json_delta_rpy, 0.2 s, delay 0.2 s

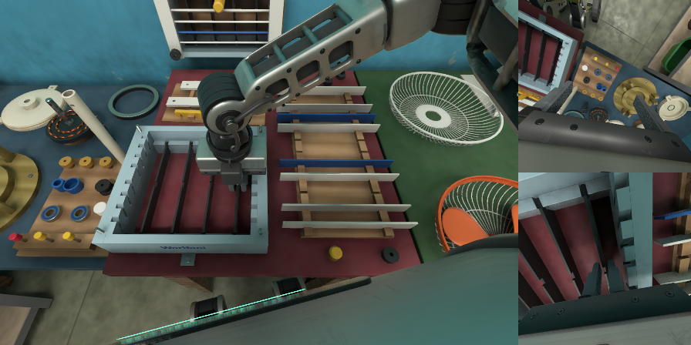R 344 -27 28, 0 0 -100, -22 -97 0, 13. L 340 350 276, 0 0 -100, 0 100 0, 110. Base. Head -13 57. Camera 108 -16 438, 52 -12 -84, -23 -97 0

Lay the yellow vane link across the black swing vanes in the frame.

{"right": {"position": {"x": 0.3, "y": 0.0, "z": 26.3}}}
